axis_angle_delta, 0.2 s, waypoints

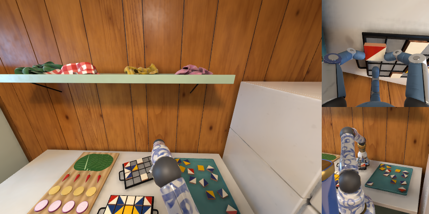R 666 209 52, 21 9 -97, 5 99 10, 40, tips 0 -34 134, 25 16 134, -18 11 130. Base. Camera 33 155 767, 93 3 -35, 4 -100 0

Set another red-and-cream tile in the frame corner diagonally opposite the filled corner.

position: -0.1 -0.1 -0.7; gripper: 2.6; thumb: 0.0 0.6 -0.3; index: -0.5 -0.8 -0.4; middle: 0.0 0.0 0.0
base: 0.0 0.0 0.0
